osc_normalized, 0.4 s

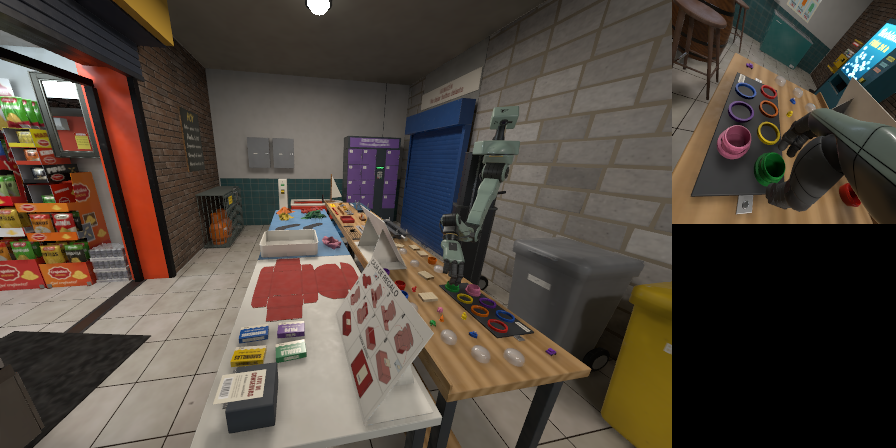R 665 -314 61, 0 0 -100, 100 -7 0, 56, tips 20 19 148, 30 94 150, 8 93 150, -13 48 80. Base. Camera 1653 -645 565, -94 -20 -28, -21 98 2

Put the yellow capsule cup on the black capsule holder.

[-0.447, -0.219, 0.069, 0.001, 0.001, -0.361, 0.03, 0.000, 0.000, 0.000, 0.000, 0.000, 0.000, 0.000, 0.000, 0.000, 0.000, 0.000, 0.000, 0.000, 0.000, 0.000]
